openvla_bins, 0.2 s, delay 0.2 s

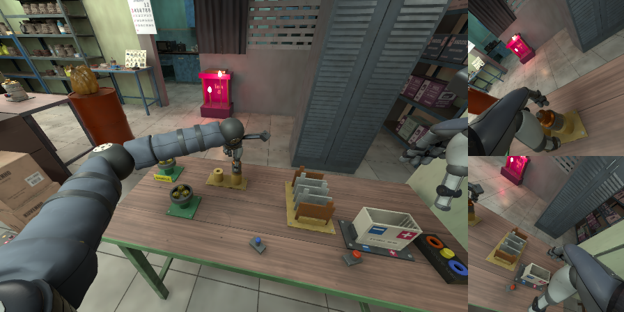R 330 36 295, 0 81 59, 34 -55 76, 96, tips 15 -12 123, 21 106 124, 4 106 125, -13 107 122, -28 104 102. L 10 24 683, 0 81 59, -3 59 -81, 68, tips 15 -4 125, 23 -85 126, 6 -91 126, -10 -40 66, -22 -39 59. Camera 541, 0 -81 -59

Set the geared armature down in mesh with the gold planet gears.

128 128 128 128 128 128 255 128 128 128 128 128 128 128 128 128 128 128 128 128 128 128 128 129 128 128 128 128 144 128 127 128 128 129 128 128 129 128 128 128 128 128 128 128
